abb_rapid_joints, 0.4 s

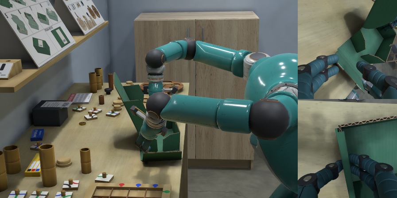R joints 118 66 -72 110 101 -88 -21, 490 -123 42, 0 8 -100, -3 100 8, 5, tips 0 -12 145, 12 9 146, -12 11 147. L joints 87 105 -52 116 -43 52 -99, 485 222 97, 18 -70 -70, -59 -64 49, 30, tips 0 25 146, 12 -23 147, -12 -23 146. Torso joints 313. Base. Camera 367 1558 635, 8 -95 -29, -100 -8 -3
T_ROB_R: MoveAbsJ [118.2,66.0,-71.5,109.9,100.6,-87.9,-20.7], vmax, fine, tool0;
T_ROB_R: g_MoveTo 5.0;
T_ROB_R: Set_thumb [0.0,-12.5,145.0];
T_ROB_R: Set_index [11.5,8.8,145.9];
T_ROB_R: Set_middle [-11.5,10.6,146.9];
T_ROB_L: MoveAbsJ [86.6,104.8,-51.5,115.7,-42.9,52.4,-99.0], vmax, fine, tool0;
T_ROB_L: g_MoveTo 30.5;
T_ROB_L: Set_thumb [0.0,24.7,145.6];
T_ROB_L: Set_index [11.5,-23.0,146.5];
T_ROB_L: Set_middle [-11.5,-22.7,146.2];
Set_torso [313.0];
Set_base [0.0,0.0,0.0];

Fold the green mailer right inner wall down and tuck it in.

T_ROB_R: MoveAbsJ [118.2,66.5,-71.5,110.9,100.5,-87.7,-17.1], vmax, fine, tool0;
T_ROB_R: g_MoveTo 0.0;
T_ROB_R: Set_thumb [0.0,7.2,135.6];
T_ROB_R: Set_index [11.5,-3.7,140.1];
T_ROB_R: Set_middle [-11.5,-6.9,138.9];
T_ROB_L: MoveAbsJ [85.0,108.8,-52.9,120.7,-49.0,46.5,-66.1], vmax, fine, tool0;
T_ROB_L: g_MoveTo 30.3;
T_ROB_L: Set_thumb [0.0,24.1,146.1];
T_ROB_L: Set_index [11.5,-23.2,146.5];
T_ROB_L: Set_middle [-11.5,-23.4,146.2];
